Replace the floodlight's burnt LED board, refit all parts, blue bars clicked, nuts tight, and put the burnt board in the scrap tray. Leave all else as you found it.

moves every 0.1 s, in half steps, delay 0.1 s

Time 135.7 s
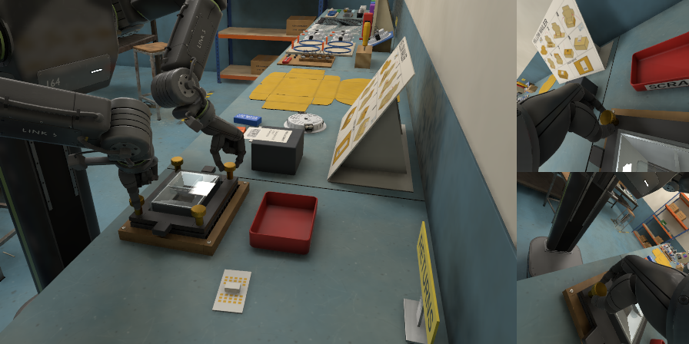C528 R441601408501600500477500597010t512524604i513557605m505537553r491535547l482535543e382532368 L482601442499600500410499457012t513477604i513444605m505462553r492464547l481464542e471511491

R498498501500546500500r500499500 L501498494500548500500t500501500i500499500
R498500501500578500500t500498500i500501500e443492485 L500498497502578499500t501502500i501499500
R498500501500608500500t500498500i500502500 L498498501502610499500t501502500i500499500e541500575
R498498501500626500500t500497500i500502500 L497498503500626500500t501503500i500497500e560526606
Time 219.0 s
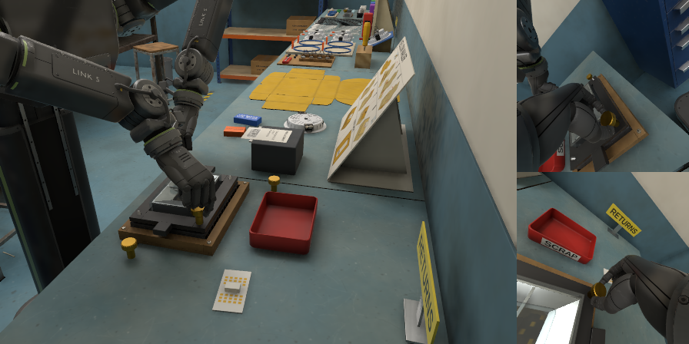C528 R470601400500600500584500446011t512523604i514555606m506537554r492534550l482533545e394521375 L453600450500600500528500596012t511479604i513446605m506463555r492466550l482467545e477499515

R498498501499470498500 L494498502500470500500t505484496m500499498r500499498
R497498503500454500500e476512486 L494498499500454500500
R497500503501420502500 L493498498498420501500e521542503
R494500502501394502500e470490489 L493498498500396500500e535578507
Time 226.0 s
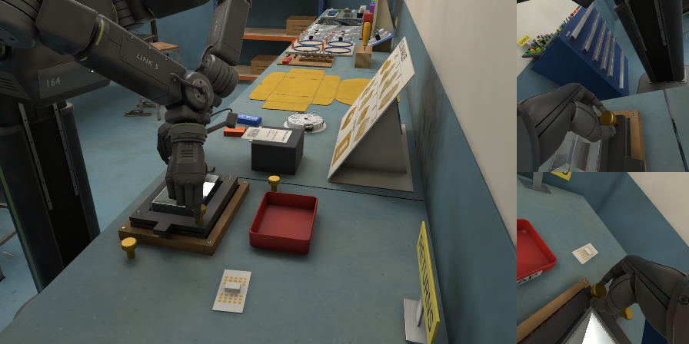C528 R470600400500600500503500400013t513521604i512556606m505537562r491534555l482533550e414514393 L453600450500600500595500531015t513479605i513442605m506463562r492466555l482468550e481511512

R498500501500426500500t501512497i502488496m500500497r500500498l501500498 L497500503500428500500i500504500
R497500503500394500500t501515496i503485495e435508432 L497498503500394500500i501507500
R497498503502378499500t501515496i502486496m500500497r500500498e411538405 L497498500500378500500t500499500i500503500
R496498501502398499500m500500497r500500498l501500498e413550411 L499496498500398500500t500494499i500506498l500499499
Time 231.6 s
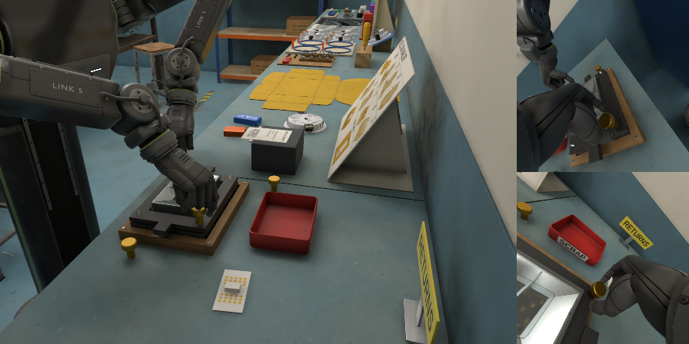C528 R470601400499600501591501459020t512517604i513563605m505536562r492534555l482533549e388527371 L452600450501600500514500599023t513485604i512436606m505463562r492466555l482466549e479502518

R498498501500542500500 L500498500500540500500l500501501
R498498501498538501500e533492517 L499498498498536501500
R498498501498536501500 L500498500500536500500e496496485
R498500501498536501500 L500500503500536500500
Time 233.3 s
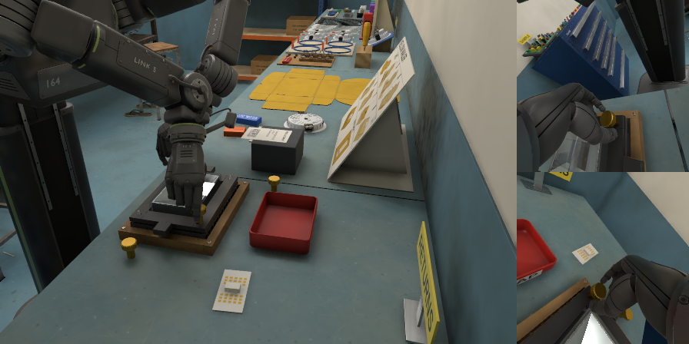C528 R470600400500600500504500400020t512517604i513563605m505536562r492534555l482533550e413517391 L453600450500600500595500532022t513485604i512436606m505463562r492466555l482467550e481510511

R498498501500492500500t500504500i500495500e504486507 L498498501500492500500t500495500i500507499e506510510
Re504488507 Li500506500
Rt500503500i500496500 Lt500496500i500504500
R498498501500496500500t500503500i500496500e502492506 L498500501500496500500t500496500i501504500
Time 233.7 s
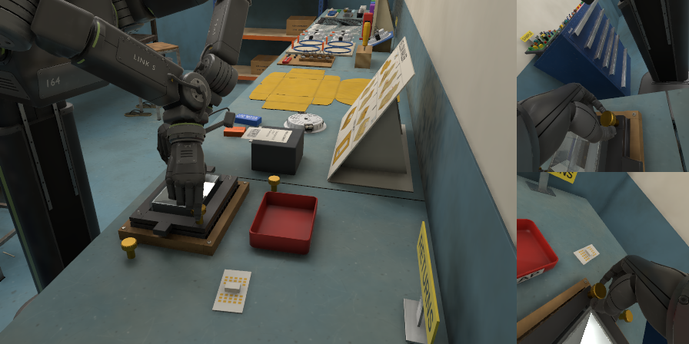C528 R470600400500600500507500400015t512520604i513559605m505536562r492534555l482533550e413515392 L453600450500600500594500535015t513480604i512443605m505463562r492466555l482467550e481510513

R498498501500488500500i500496500e499490506 L498500501500490500500t500496500i501505500e505506509
R498498501500460500500t500498500i500495500 L498500501500460500500t499500500i500501500
R498498501500428500500t501502499i501497499 L498498501500428500500t500494499i500505499m500500499l500500499
R498500501500396500500t501509498i501492497m500500498r500500499l500500499e439500439 L497498500500394500500t501488497i501511497m500500497r500500498l501500498
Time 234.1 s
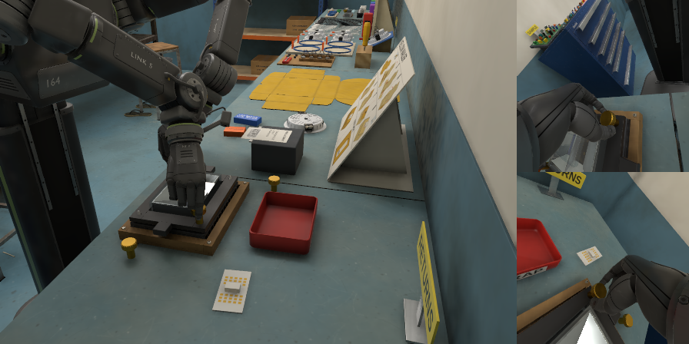C528 R470600400500600500519500402014t512520604i512556606m505536562r492534555l482533550e413513392 L453600450500600500589500546014t512480605i513444606m505463562r492466555l482467550e482510514

R496498501500380500500t501514497i502487496m500500497r500500497l500500498e414526416 L494496499498380501500t502485496i502515495
R496498501500398500500t501514497i502487496e418540420 L496496498498400501500t503485496m500500497r500500497l501500498
R494498499500430497500t500512497i502486496m500500497l500500498e440542443 L497498500500430500500t504482495i502514495m500500497l501500498
R497498500500456497500m500500497r500500498l500500498e459532464 L500498503500456500500t505483495i502513496r500500498e492486496
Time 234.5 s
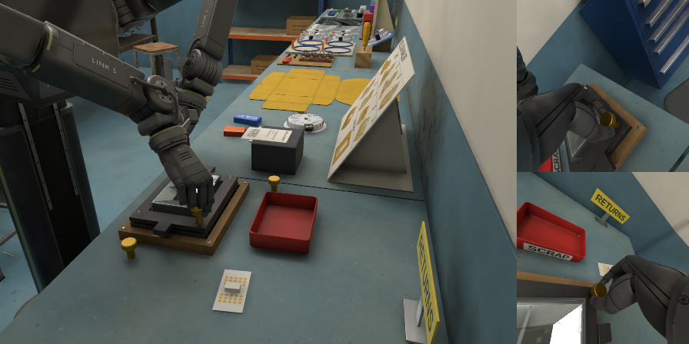C528 R470600400499600500572501431010t514523604i513556605m505536559r492534553l482533548e401515381 L453600450499600500546500589012t510480605i513447605m506463559r492466553l483467548e478501516

R497498500502468499500r500500498e467524473 L500498503502468499500i502512496m500500497r500500498l500500498
R497498500500470500500m500500497r500500498l501500498e471522477 L498498504502470499500r500500498l500500498
R497498500500470500500e473524481 L497498503502472499500e509510511
R497498500500472500500t498512497m500500497r500500498l500501498 L496498501499472498500t504483496i502514496m500500498r500500498l500500498
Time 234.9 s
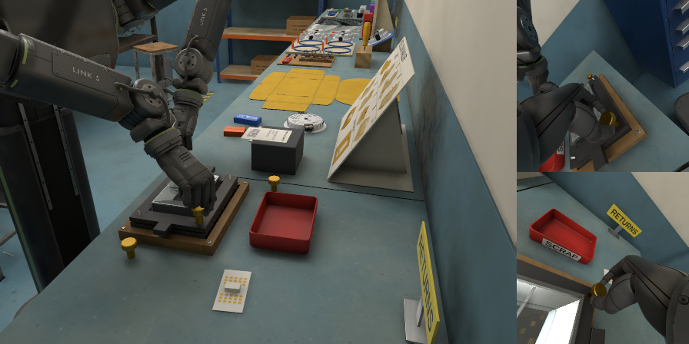C528 R470600400500600500586500449010t514523604i513555605m506536555r492534550l483533545e394520375 L453600450500600501525499597012t512478604i513446605m506463556r492467550l482467545e477499516

R497498500500472500500e476518484 L496498501499472498500
R497498500500472500500 L496498501500470500500
R497498500500454500500m500501499r500501499l500501499 L497498500500454500500m500499498r500499499l500499499
R496500501500420500500e465506483 L495498497498420501500e524550506
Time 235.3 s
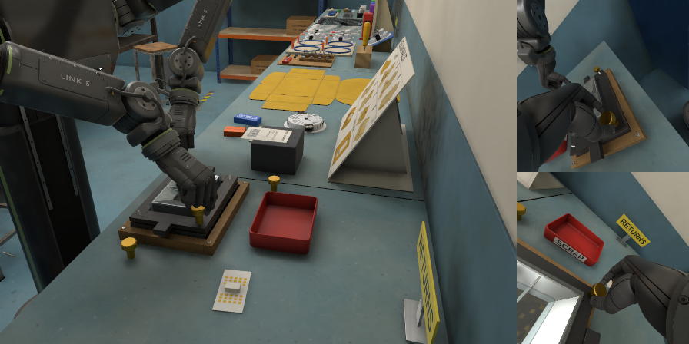C528 R470600400499600500594501466011t514523604i512555605m506537553r492534549l482535544e390522372 L453600450500600501507499600012t512478605i513446605m506463554r492467549l482467544e479501518

R496500501500394500500 L496498498498396501500e535586507
R494500499502392499500r499501499l500500499e483486496 L496498501500392500500
R499498496502402496500e491508495 L496500501500402500500t505483495r500499499l500499500
R499498496500410497500e486556483 L494500499500408500500e496536439
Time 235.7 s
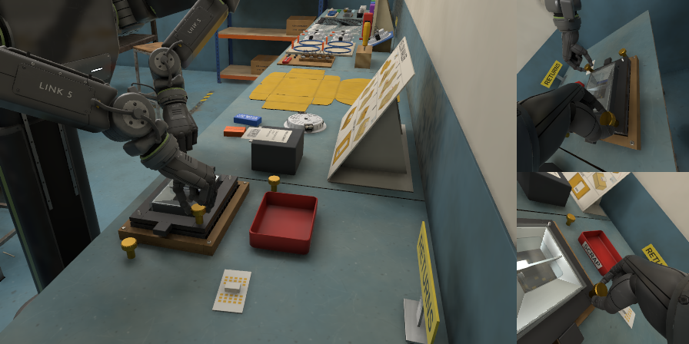C528 R470601401498600499599502517010t512524604i512557605m506537553r492535548l482535543e386521371 L453600450499600500457499590012t512478605i513446606m506462553r492466548l482466543e483511519

R499498496502404499500 L494500499499402498500e477508410
R497498497502392499500 L495498497500392500500e455482389
R499498498503378500500 L495500497502380499500r499499499l500499499e429454371
R497498500504368499500 L496498495502370499500e412446373
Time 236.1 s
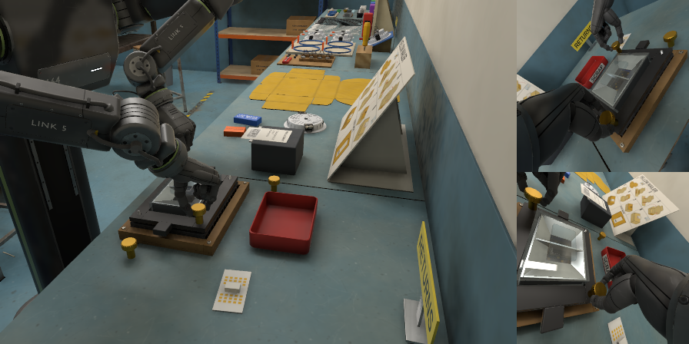C528 R470600400499600498574502567010t514524604i512556605m506537553r491535547l482535543e385531369 L453600450499600500415499552011t512477604i512445606m506462553r492465548l482465543e480514506

R497500503504372499500 L496498495500372497500e423462395
R497500503504386499500 L496498495499386498500e438480422
R498498501503418500500e569510542 L496498498499418498500
R500496503 Le477494475
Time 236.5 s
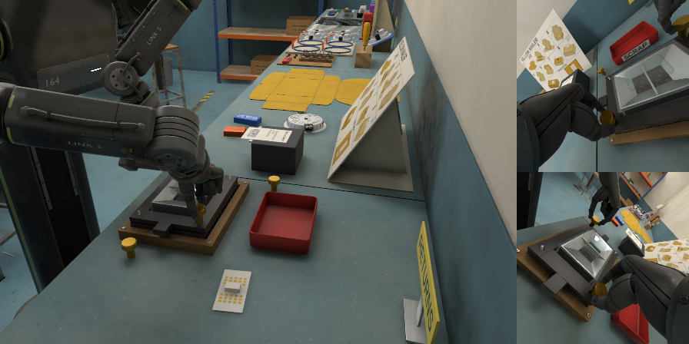C528 R470600400501600500513500599010t512524604i512556605m506537553r491535547l482535543e396540374 L453600450500600501401500485011t513477604i512445606m506462553r491464547l481464542e468507488

R498494501 L497496497
R498490501 L497492497
L497492497
R498492501
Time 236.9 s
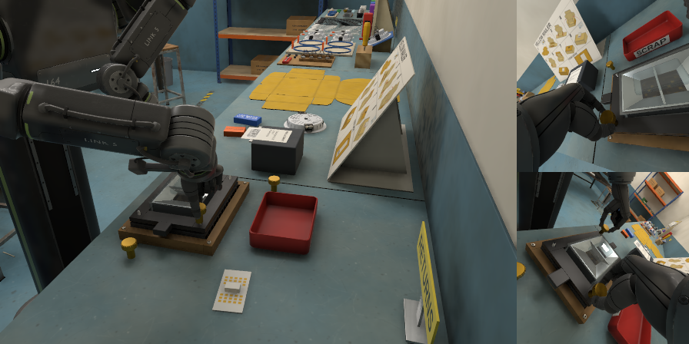C528 R470600400500600500500500600011t512523604i512556605m506537553r491535547l482535543e401539377 L453600450500600501404500472011t514477604i512445606m506462553r491464547l481464542e465506485

Lt501486496i503516495
hold
R498498504
Lt499486496
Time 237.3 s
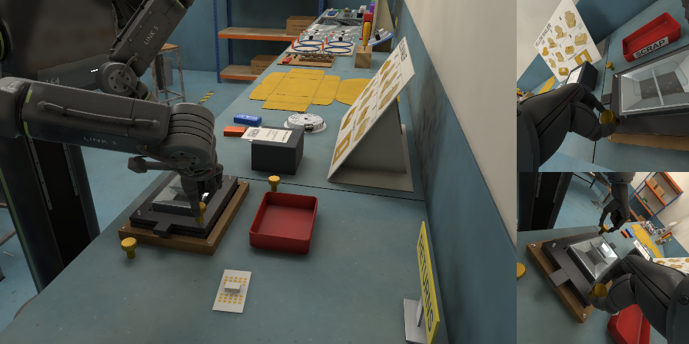C528 R470599400500600500500500600011t512523604i512555605m506537553r491535547l482535543e401539377 L453599450500600500404500472011t515477604i513445606m506462553r491464547l481464542e465505486

hold
hold
R499498506
L498498504
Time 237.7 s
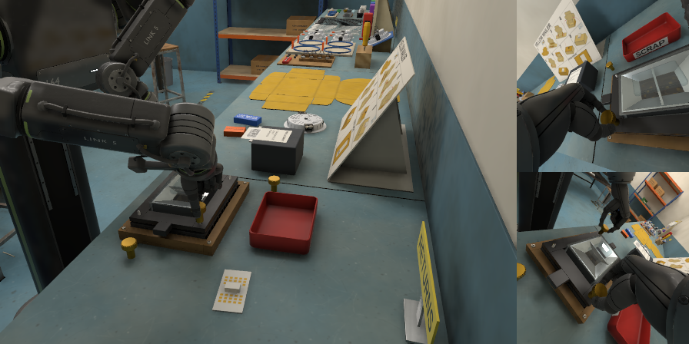C528 R470599400500600500500500600011t512523604i512555605m506537553r491535547l482535543e401539377 L453599450500600500404500472011t514477604i513445606m506462553r491464547l481464542e465505486

hold
hold
L500498503
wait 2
R500488503500504500500 L501488504500502500500
R503478500500514500500 L506478508500510500500
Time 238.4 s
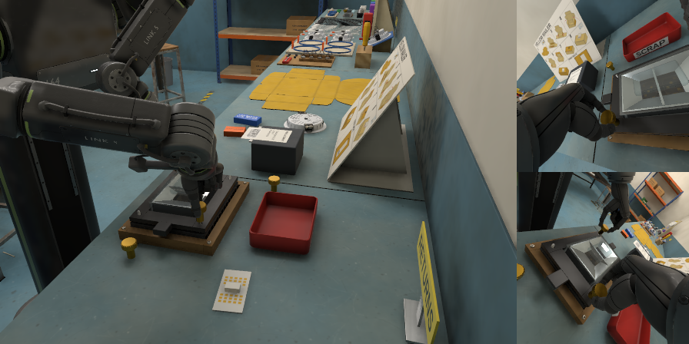C528 R470599400500600500500500600011t512523604i512555605m506537553r491535547l482535543e401539377 L453599450500600500404500472011t514477604i513445606m506462553r491464547l481464542e465505486

R517474489500536500500e491482492 L518474519500534500500e508464538
R532478479500558500500 L534480531500560500500e511448556
R543486470500576500500 L545488541500580500500
R548492467500582500500 L550494544500588500500e553482607
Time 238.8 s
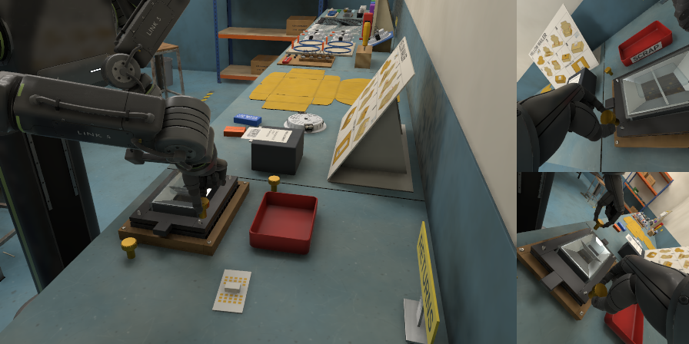C528 R473596398500600500522500598011t512523604i512555605m506537553r491535547l482535543e399536376 L456596453500600500400500494011t514477604i513445606m506462553r491464547l481464542e467498494

R550500466500586500500 L550496547500590500500e570508634
R550506466500586500500 L550498547500590500500e578532659
R542522473499586498500 L550500547500590500500e569548679
R530536480499586498500 L550500547497590500500e552560694
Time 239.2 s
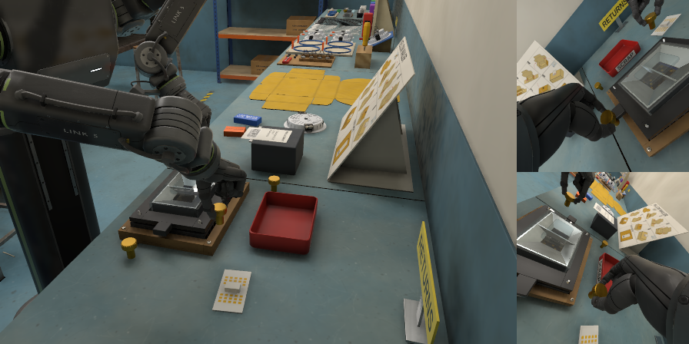C528 R481596392499600500561500580011t512523604i512555605m506537553r491535547l482535543e397534375 L464595459499600501408499538011t514477604i513445606m506462553r491464547l481464542e475499511

R517550489499586498500 L550500547497590500500e531564696
R506556495499582498500 L550502547499590498500e508560678
R500556500500562497500e513482510 L545516541499592498500e496554642
R498552501500538497500e511506507 L538532533499592498500e492542590
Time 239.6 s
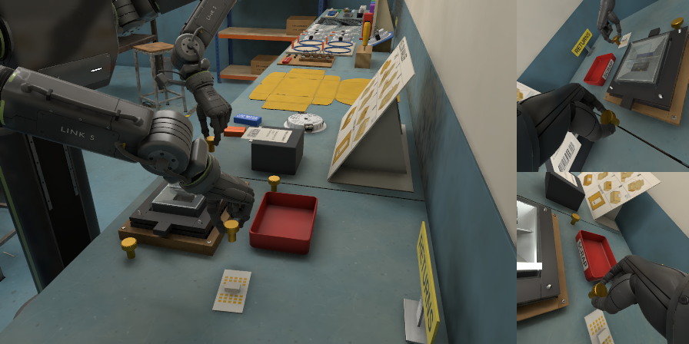C528 R485605389499600500593501536011t511523604i512555605m506537553r491535547l482535543e397529375 L473596467499600501445499583011t514477604i513445606m506462553r491464547l481464542e482510548

R497542500e507526502 L525548521499588498500e498526535
R497532500e504528502 L513556510499582498500e507516496
Rt502512496r500501499e503520500 L504558502499558498500i502517494e514532486
L500556500497532500500e515556496
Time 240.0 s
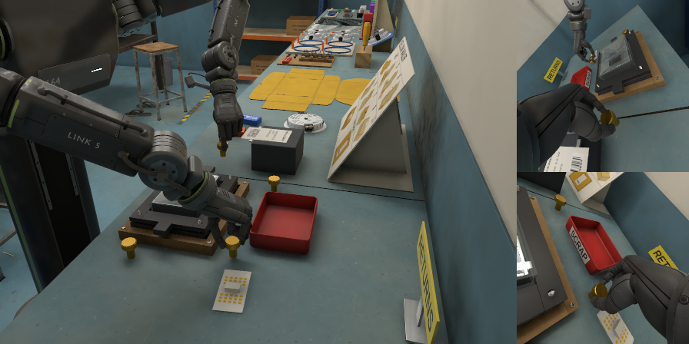C528 R485611389500600500597500525011t511523604i512555605m506537553r491535547l482535543e398532375 L478603471500600501486499599011t514477604i513445606m506462553r491464547l481464542e482514553

R497500503 L497546500e511558501
L497536503e507552505
L498520501e504530502
hold
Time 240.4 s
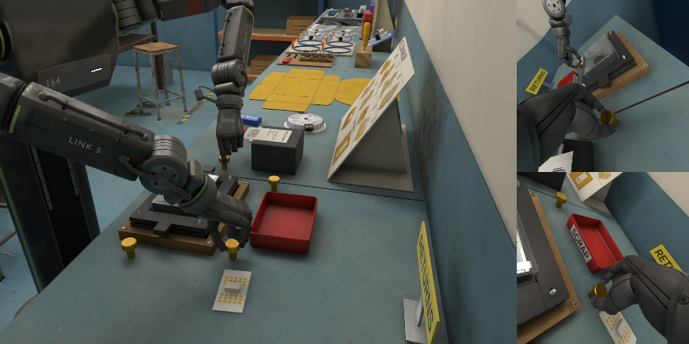C528 R485612390500600500597500525011t512522604i513555605m506537553r491536547l482535543e398533375 L478612471499600500500500600012t514478604i513445605m506462552r491464547l481464542e484524554

hold
hold
hold
hold
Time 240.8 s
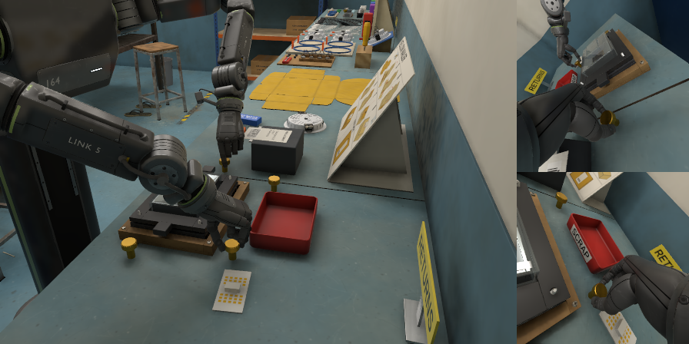C528 R485612389500600500597500525011t512522604i513555605m506537553r491536547l482535543e398533375 L478612471500600500500500600012t514478605i513446605m506462552r491464547l481464542e484524554

hold
R497498500
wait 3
Rt501507498i501493498 Lt499491498i501509498
R497496500t500501500i500499500 L497498500t500499500i500501500e500508500
R497494500t500499500i500501500 L497496500t500501500i500499500e499510506
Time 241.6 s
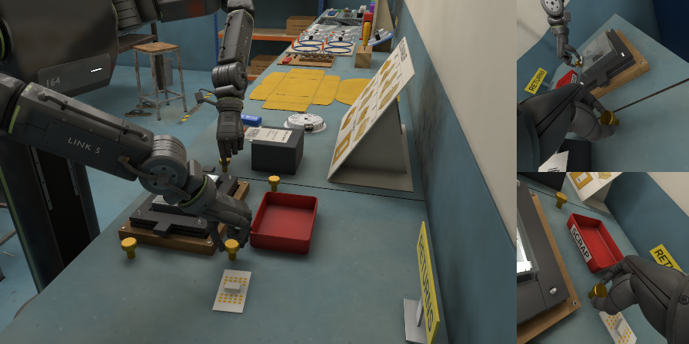C528 R485612389500600500597500525012t512522604i513555605m506537553r491536547l482535543e398533375 L478612471500600500500500600012t513478605i512445605m506462552r491464547l481464542e484524554

R498490501t500499500i500502500 L497492500t500501500i500499500e499508508
R498484501t500498500i500502500 L498484501t500502500i500498500e498500507
R498474501t500498500i500502500 L497476503t500502500i500498500e496496511
R498452501500504500500t500496500i500503500 L497466503500492500500t500505500i500494500m500501503r500500501l500502502e492504522
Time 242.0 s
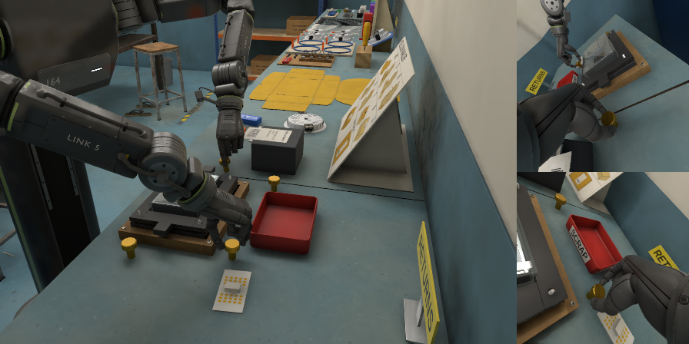C528 R485610389500600500597500525016t512520604i512558605m506537553r491536547l482535543e397531375 L478610471500600500500500600016t513481605i512443606m506462552r491464547l481464542e483525556

R495430504500510500500t500497500i500503500m500499502r500500501l500500501 L497458500500482500500t499504500m500501506r500502505l500501502e490516529
R487414519500522500500i500503500m500500505r500497503l501498503e482436497 L497454500500470500500t499502500m500501507r500501504l500501504e488522536
R472412539500532500500m500499506r500498505l500498504e472436495 L498454501500464500500e490520529
R456436566501538502500m500500505r500499503e470456492 L498454501499460498500m500500504r500500502l501501504
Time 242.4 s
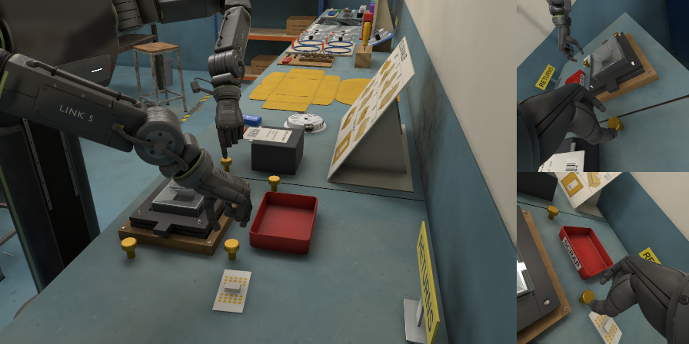C528 R484600390500600500598500518019t512517604i512561605m506537556r491534549l482534544e395525375 L478604471499600500489500599022t513484605i512437606m506464559r491466551l481466545e482527560

R441464586501542502500i500501500m500500504r500500502l501499503e475476492 L500456500499460498500l501501503
R433486600500544500500m500500503r500501503l501500503 L500458497500460500500r500500502
R431494604500544500500t501499501l501500503 L501458494500460500500r500500502l501501502
R432498603502542499500r500500503 L504458489500464500500l500500501
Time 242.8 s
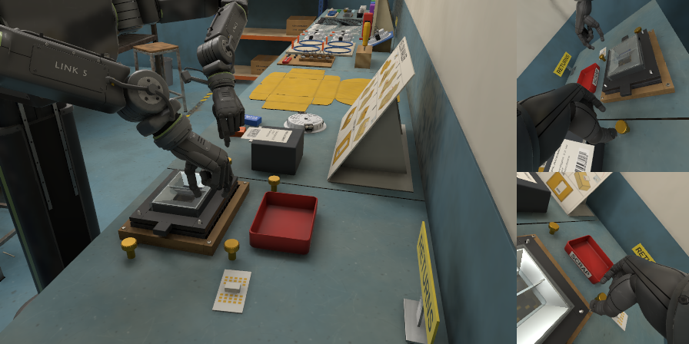C528 R475593404499600500600501494020t512517604i512563605m506536561r492534553l482533548e391518373 L478597470500600500466500594022t513484605i512437606m506464562r491466553l482467549e481528563

R435498601502540499500m500500501l500500501 L506460485500472500500r500500502l500500501
R441498588500530500500e533502517 L505472488500482500500
R449500574500518500500e530496517
R467500548e520496512 L500494497
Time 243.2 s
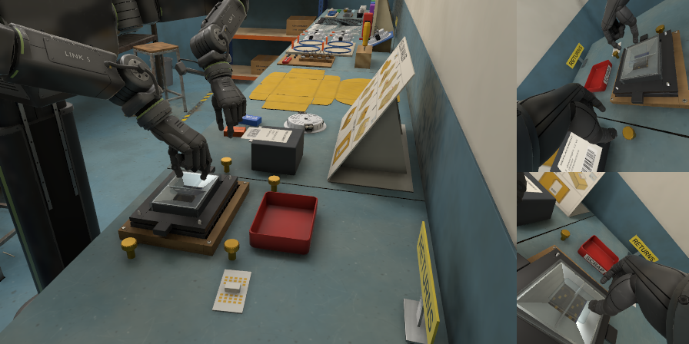C528 R463593422500600500596500473021t513516605i512563605m506536562r492534555l482533550e395519375 L479591468499600500452500588022t513484605i512437606m506464562r491466555l482467550e482526561

hold
Lr500501500
hold
hold
hold
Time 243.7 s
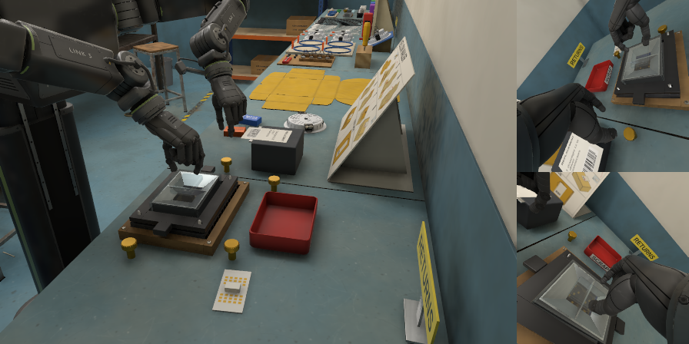C528 R462593425500600500596500472021t513516605i512563605m506536562r492534555l482533550e396519376 L479591468499600500452500587022t513484605i512437606m506464562r491466555l482467550e482526561

R497498500
hold
L497498500
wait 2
Rt500499500i500503500 L497500500
Rt500488501i501515499m499503510r500499505l500500501
Rt499471497i502531494m498523530r499507525l501500513
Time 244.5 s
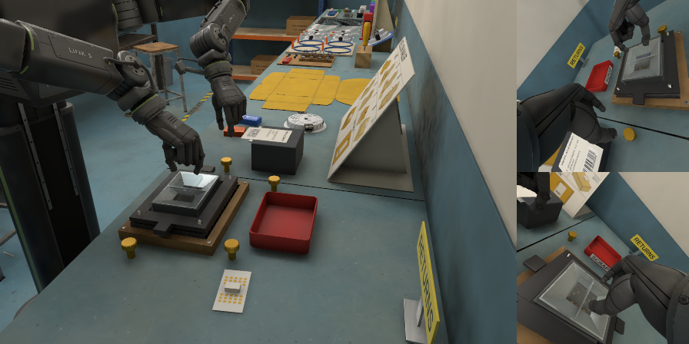C528 R461593425500600500596500472026t513513605i512567605m505536565r492534556l482533550e396519376 L479591468500600500452500588022t513484605i512437606m506464562r491467555l482467550e482526560

Rt500460488i504538488m498555532r497537541l497517534
Rt500466485i505532486m499567517r498569529l493553532
Rm500549500r499568507l491570506
Rt500492492m500523494l494555486
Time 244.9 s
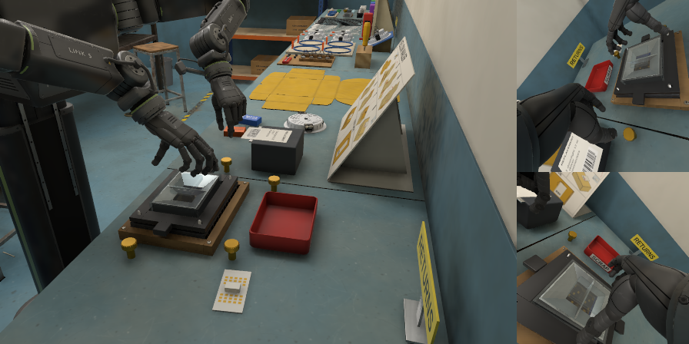C528 R461593425500600500596500472081t512472593i517608592m503601595r489594596l475580587e396519376 L479591468499600500452500588022t513484605i512437606m506464562r491467555l482467550e482526560

Ri500502498m500510495r500517491l499525483
Rr500506496
R498510501t500505505i500493506m500495505r500494505l503493508
R498530501t500510509i500488509m500489509r500489509l502489510
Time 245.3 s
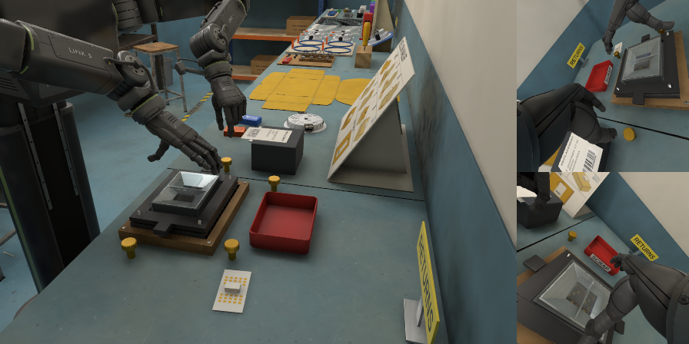C528 R461593425500600500596500472081t513469589i518610590m503610591r489611588l474603572e396519376 L479591468499600500452500588022t513484605i512437606m506464562r491467555l482467550e482526560

R498544501t500511509i500487510m500488509r500488509l501489510
R497542500t500508506i500486509m500488508r500488508l500490507
R497530500t500505503i500486507m500488506r500488506l500490506
Rt500504502i500484505m500487504r500488504l501490506
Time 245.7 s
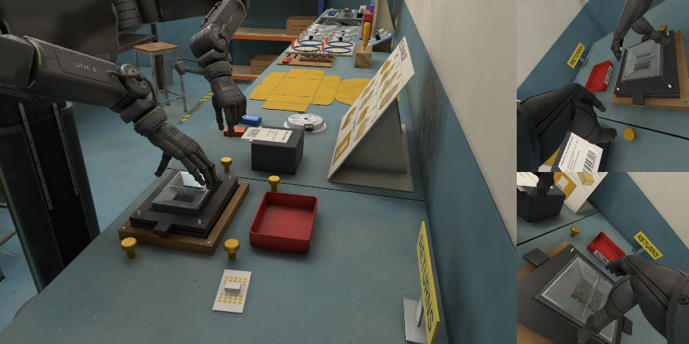C528 R461600425500600500596500472081t512481599i518594602m503595603r489595599l476588585e397523376 L479591468499600500452500588022t513484605i512437606m506464562r491467555l482467550e482526560

Rt500508504i500487502m500488502r500488502l501494503
R498500501t500512504i500490500m500489500r500489501l500495502
Rt500514503i500497499m500490500r500490500l500496502
Rt500511502i500497500m500495500r500496500
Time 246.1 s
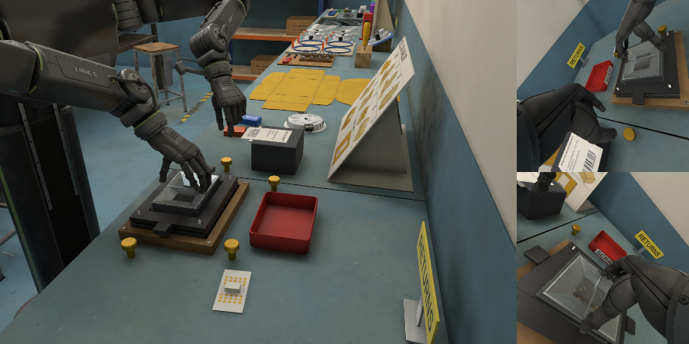C528 R461601425500600500596500472075t512491604i517577605m503580605r489580602l477577591e398525376 L479591468499600500452500588022t513484605i512437606m506464562r491467555l482467550e482526560

Rt500507500i500498500m500496500r500496500
Rt500506500i500495500m500496500r500496500l500498501
Rt500505500i500495500m500495500r500495500l500494501
R497502500t500506500i500494500m500495500r500495500l500494500
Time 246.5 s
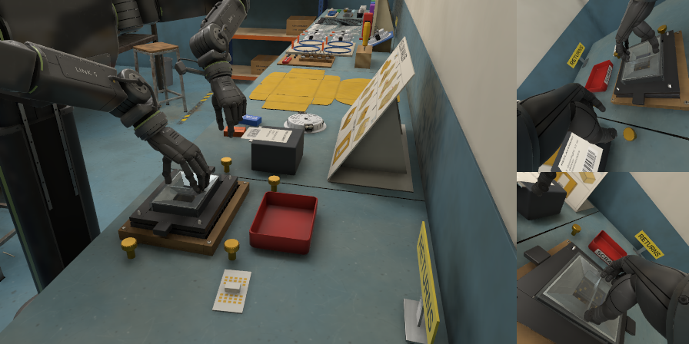C528 R461601425500600500596500472058t512502604i517573605m503573605r490573602l477574592e398525376 L479591468499600500452500588022t513484605i512437606m506464562r491467555l482467550e482526560

Rt500506500i500494500m500495500r500495500l500497500
Rt500505500i500495500m500495500r500495500
Rt500505500i500495500m500495500r500495500l500498499
R498500501t500505500i500495500m500495500r500495500l500497500
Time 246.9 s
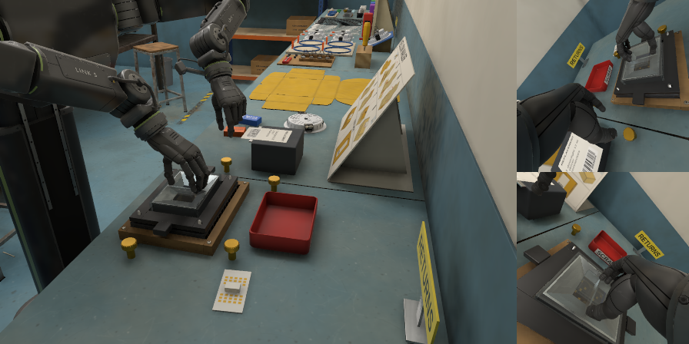C528 R461601425500600500596500472047t512508604i517567605m504568605r490568602l477571592e398525376 L479591468499600500452500588022t513484605i512437606m506464562r491467555l482467550e482526560

Rt500505500i501500500m500495500r500495500l500496500
Rt500505500i500501500m500495500r500500499l500495500
Ri500497500m500499500r500499500l500495500
Rt501515498i500491499m500497499r500498500
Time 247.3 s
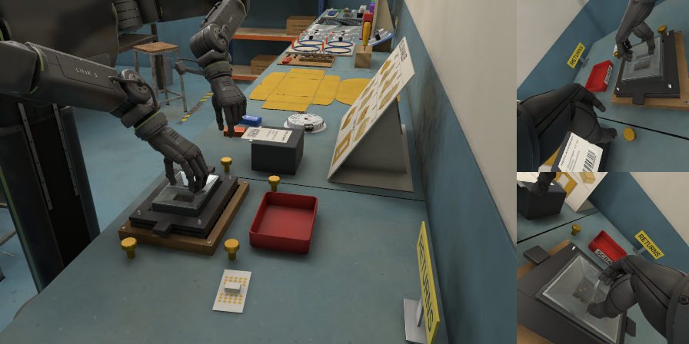C528 R462601425500600500596500472042t512511605i518566605m503565605r489566602l477565592e398525376 L479591468499600500452500588022t513484605i512437606m506464562r491467555l482467550e482526560

Rt502524495i500487498m500494499r500496500
Rt503527493i500486497m500492498r500495499
Rt503527493i499485497m500491498l500498500
Ri499484497m500490498l500497500
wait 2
R497494500
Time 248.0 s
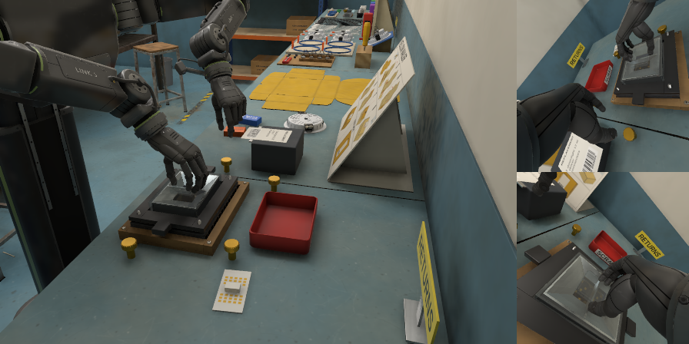C528 R462601425500600500596500472038t512513604i517564605m503565605r489565602l477560592e398525376 L479591468499600500452500588022t513484605i512437606m506464562r491467555l482467550e482526560

R497488500
R497480500
R498474501
R498460501e494470502
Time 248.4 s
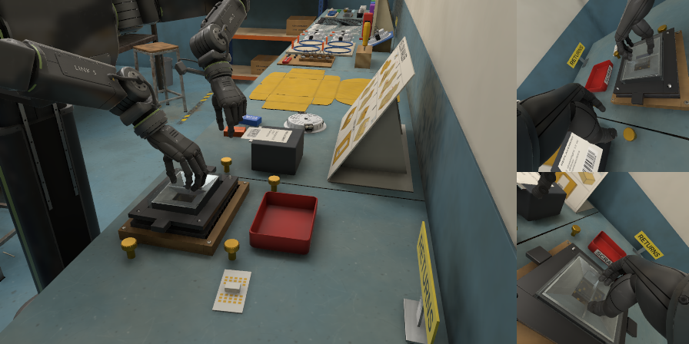C528 R461600425500600500596500472038t513513605i517564605m503564605r489565602l477560592e397524376 L479591468499600500452500588022t513484605i512437606m506464562r491467555l482467550e482526560

R498450501t501527493m501492498e491464502
R497456500
hold
hold
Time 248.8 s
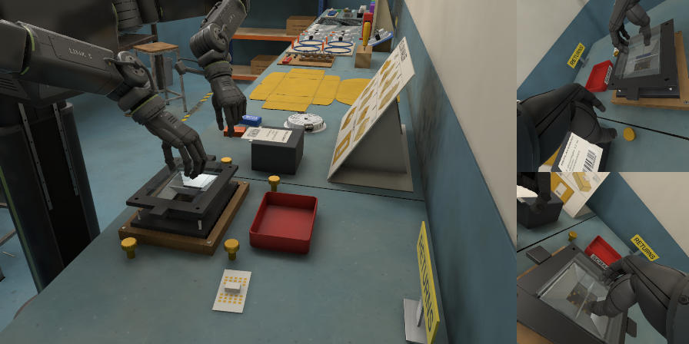C528 R461592425500600500596500472038t514513605i517564605m503564605r489565602l477560592e396519376 L479591468499600500452500588022t513484605i512437606m506464562r491467555l482467550e482526560

Rt500527493
hold
hold
R493496470
R487496435
